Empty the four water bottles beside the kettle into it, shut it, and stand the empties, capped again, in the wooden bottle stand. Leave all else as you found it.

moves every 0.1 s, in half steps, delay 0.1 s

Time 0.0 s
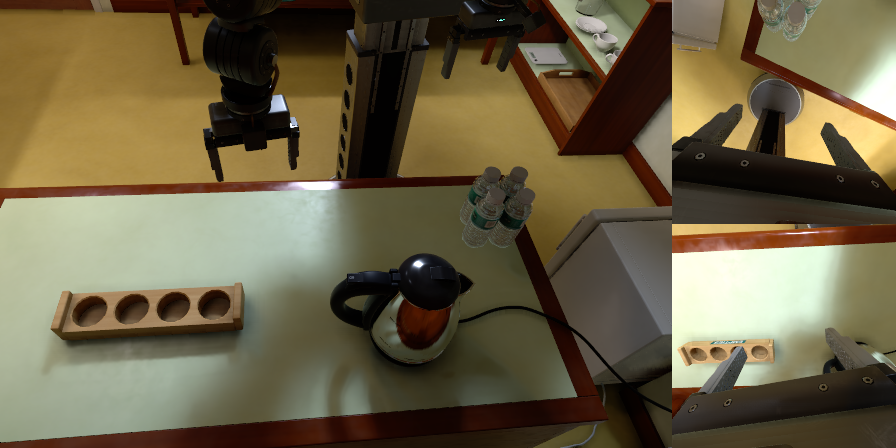C553 R476637375500600500596500528110e446527414 L575624436500600500404500472110e633535429

hold
B502500494
B506500479
R498500500 B511500461
B514499451
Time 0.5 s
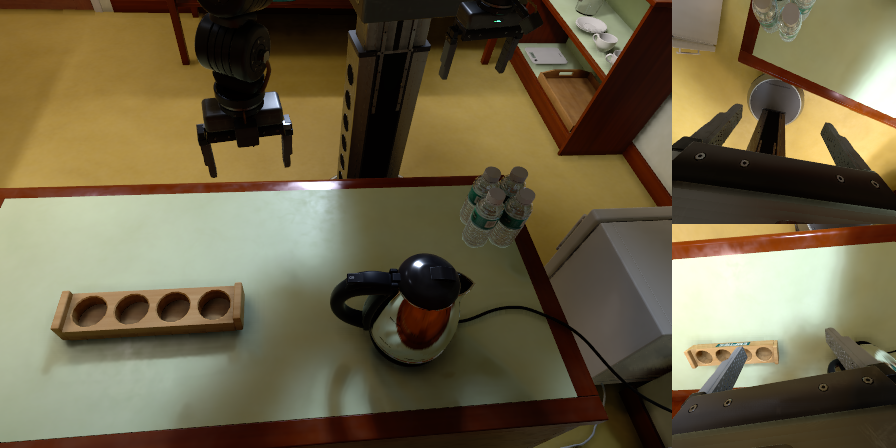C553 R470636378500600500597500522110e441527418 L572624433500600500403500477110e629535422

B514499451
B512500461
B506500480
hold
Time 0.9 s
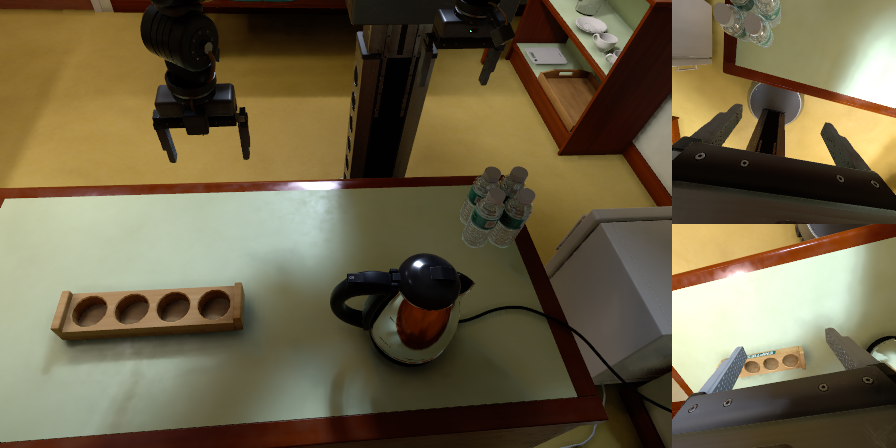C553 R455637384500600500599499511110e432527427 L563624426500600500401500489110e619535410

R509496504
hold
hold
R495502497
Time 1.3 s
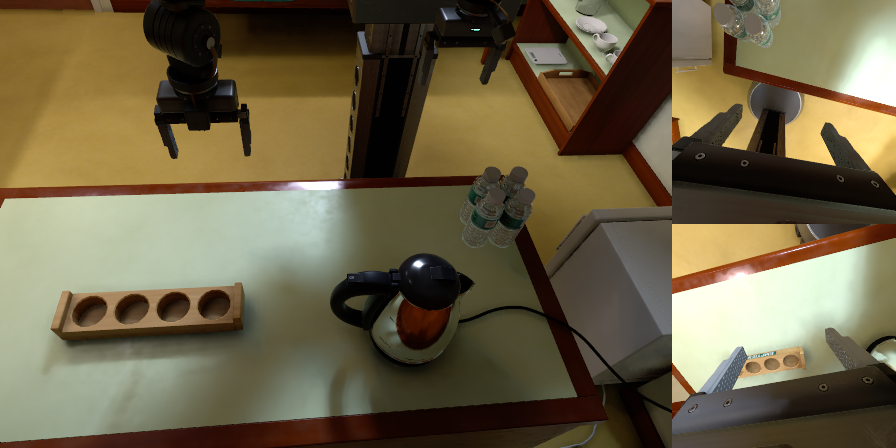C553 R456636384500600500599500511110e433527427 L564624427500600500401500489110e619535410

hold
hold
hold
hold
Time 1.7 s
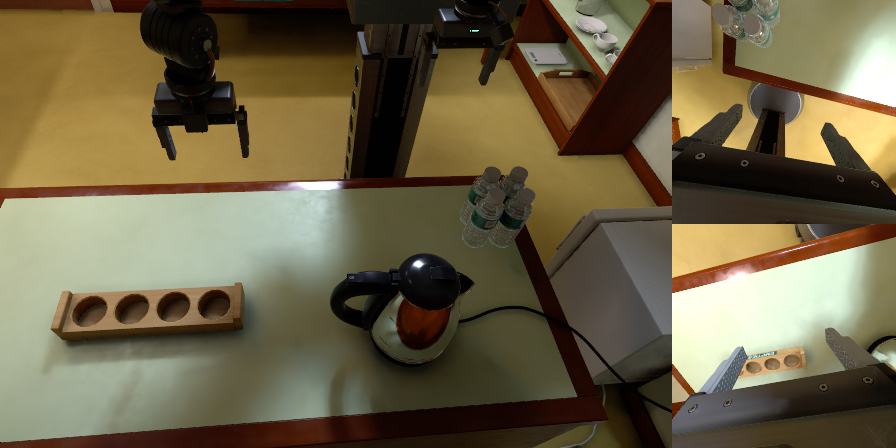C553 R456636384500600500599500511110e432527427 L564624427500600500401500489110e619535410

hold
R500500500499496496500
R502496499498494494500
R506494500498492492500
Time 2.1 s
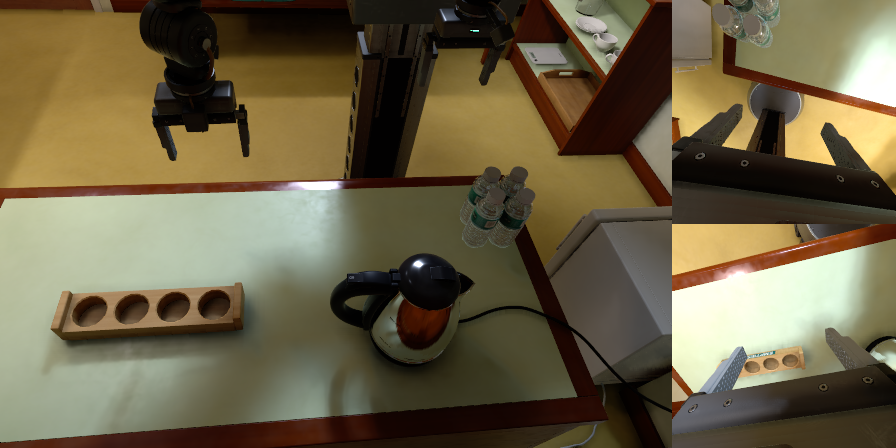C553 R456636384503600499599497514110e431528428 L563624427500600500401500489110e619535410

R508492500497488490500e490498515
R508490500496484486500e487498520
R510488499495480483500e482500524
R512486499493476481500e476502527
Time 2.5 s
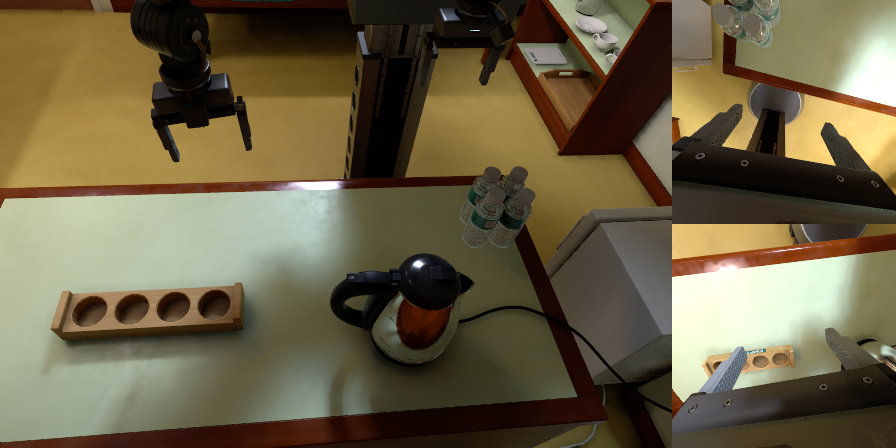C553 R458634384512599498596489525110e428527432 L564624427500600500401500489110e619535410

R514484498490474480500e473506530
R518478497487470476500e471508537
R520476497484468473500e469510539
R522472496480464472500e468512542
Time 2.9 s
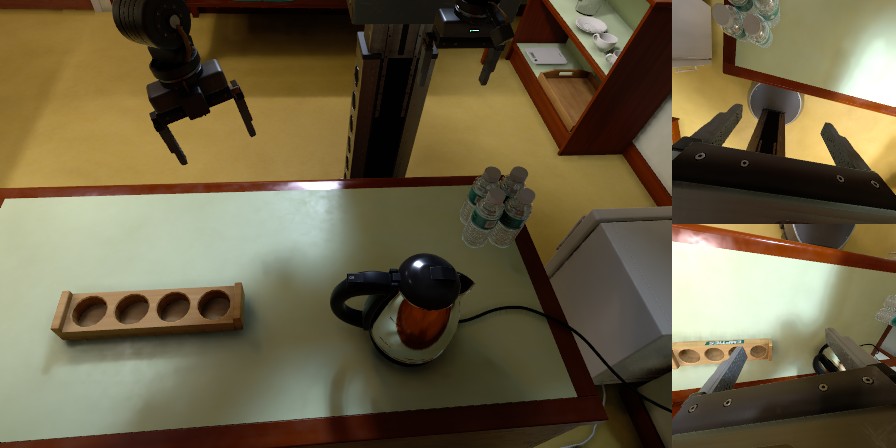C553 R461630383530595493585477547110e422529439 L563624427500600500401500489110e619535410

R524468496474460472500e466516542
R526462497469456469500e465522545
R528458496464454468500e465526545
R531454498458452468500e465532545
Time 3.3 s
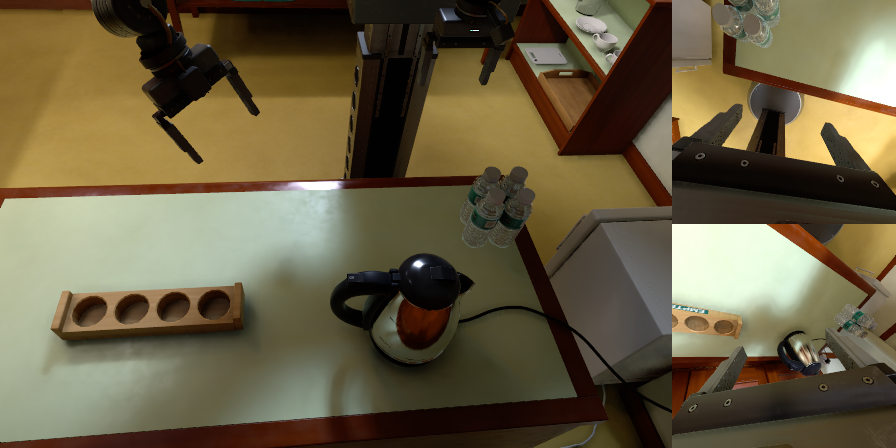C553 R467621382556582486556476579110e415533449 L563624427500600500401500489110e619535410

R531448498450452468500e465536547
R531444500444450468500e465544545
R530438504437448467500e466550542
R529434507429448468500e469556538
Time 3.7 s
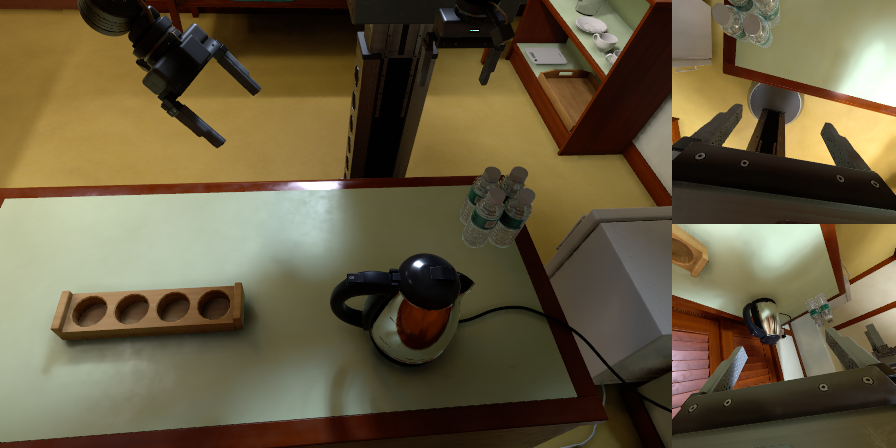C553 R473610382577561481523501597110e408542458 L563624427500600500401500489110e619535410

R528432511421450468500e472560533
R527430515414452467500
R524428520409454469500
R521428525402458467500
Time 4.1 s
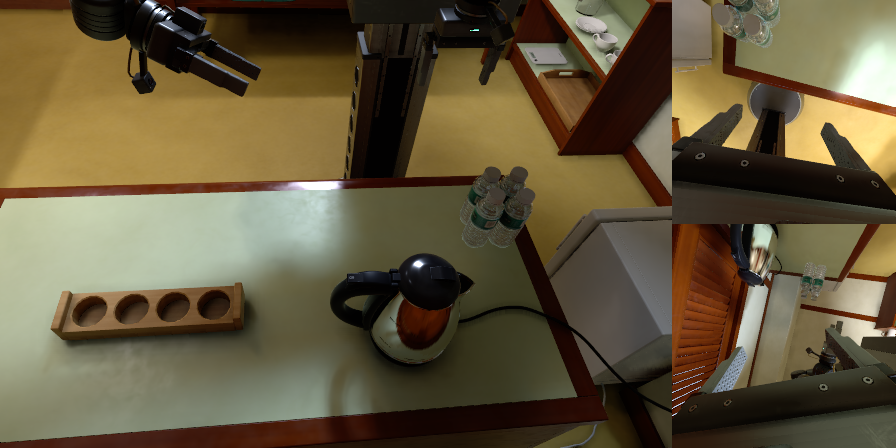C553 R479595385594529484496558582110e403555464 L563624427500600500401500489110e619535410

R519430530395462466500
R515436533391466465500e489582499
R513446532392474467500e492582494
R513462524398482470500
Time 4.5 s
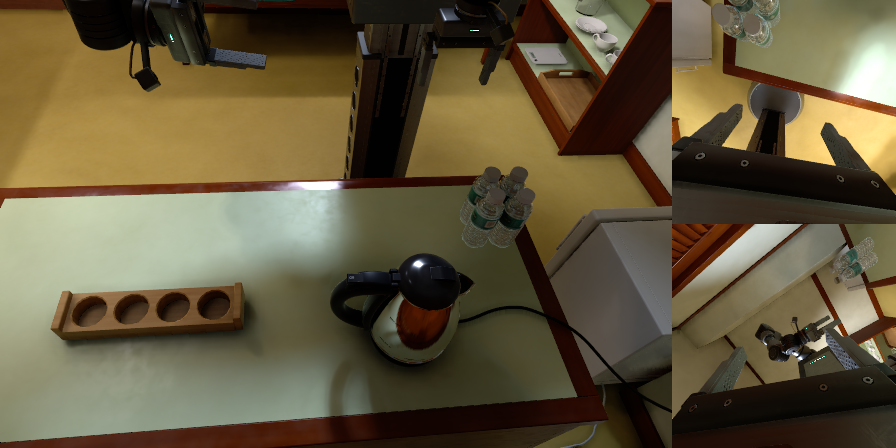C553 R482581393600495500505600506110e400571465 L563624427500600500401500489110e619535410

R513478509413492476500
R517494493431498482500e505552472
R524502481442502487500e509540464
R531510471452504490500
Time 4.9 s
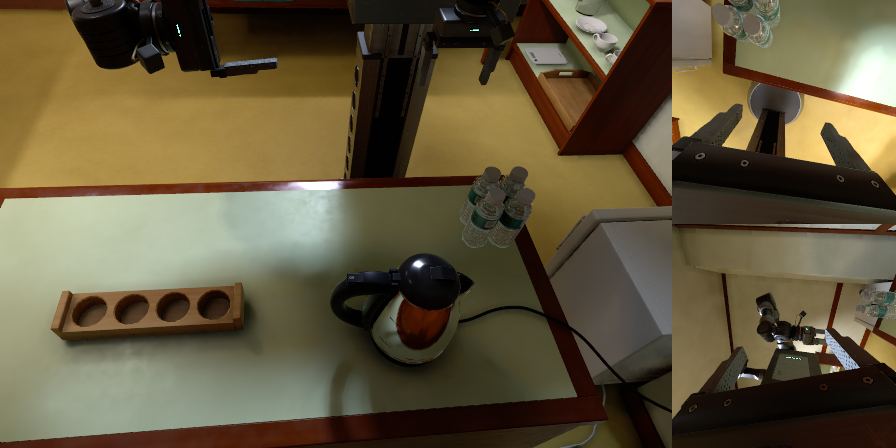C553 R485579392599485506517591462110e402582459 L563624427500600500401500489110e619535410

R545522459464504495500
R560536446477502500500e525538433
R575542442485500504500e536532418
R589546445486496510500e542518410
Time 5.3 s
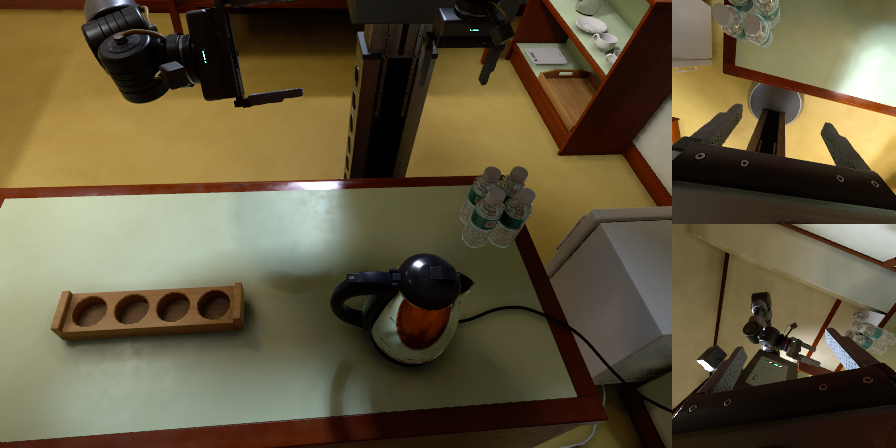C553 R497586381598485509517581444110e407590445 L563624427500600500401500489110e619535410

R596548451486494516500
R599544459484492523500
R597542469483490528500
R593542477479488531500
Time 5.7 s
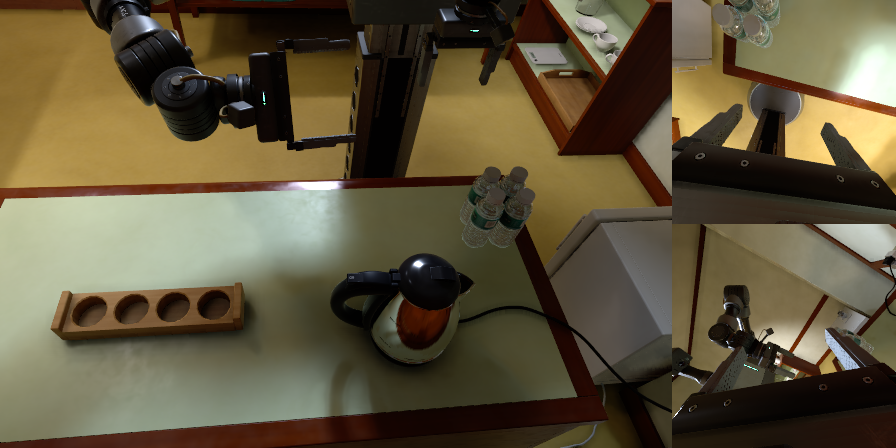C553 R518596372599501517510576435110e418590425 L563624427500600500401500489110e619535410

R582540482475486532500e558450424
R572538484475484536500
R560534486473484538500
R546530487471484539500
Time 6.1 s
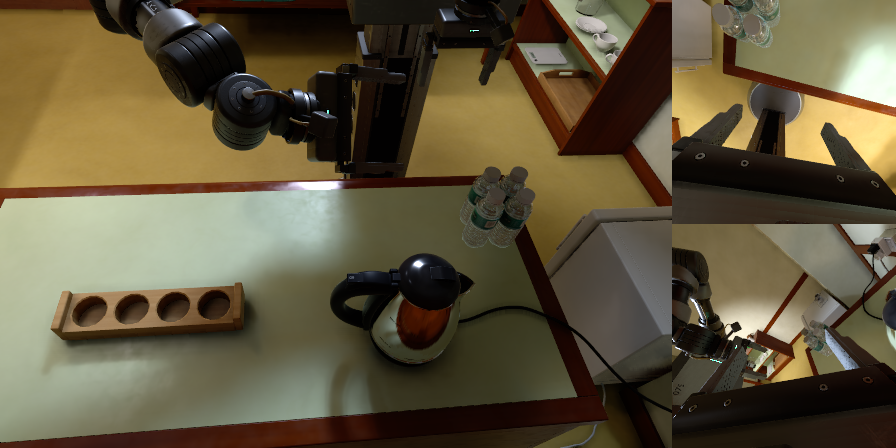C553 R534604368593529525501564423110e431578409 L563624427500600500401500489110e619535410

R532526487469484539500
R519522486469484539500
R506518484470484541500
R495512481472486541500
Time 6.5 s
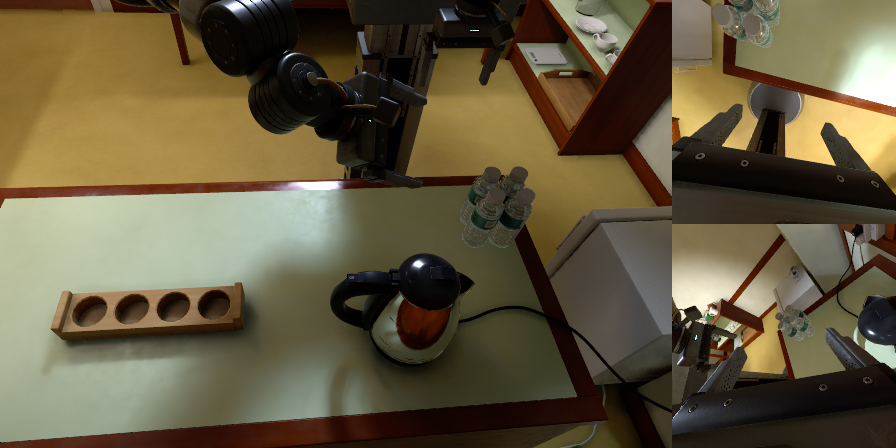C553 R538609365577559526495545411110e444562401 L563624427500600500401500489110e619535410

R486504479473486538500
R480496479475488538500
R473490476475488536500
R467484478477490535500
